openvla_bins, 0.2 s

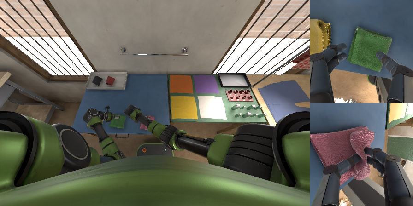R -66 161 926, 70 37 61, 71 -26 -66, 6, tips 0 -9 142, 12 14 146, -12 14 146. L -362 128 890, -10 21 97, 99 -1 10, 65, tips 0 42 145, 12 -40 146, -12 -40 146. Base. Head 0 63. Camera 1705, 0 -45 -89

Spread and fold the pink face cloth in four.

128 129 130 128 128 128 0 128 128 128 128 128 128 128 128 128 128 128 128 128 128 128 131 128 128 128 128 128 128 128 128 128 128 128 128 128 128
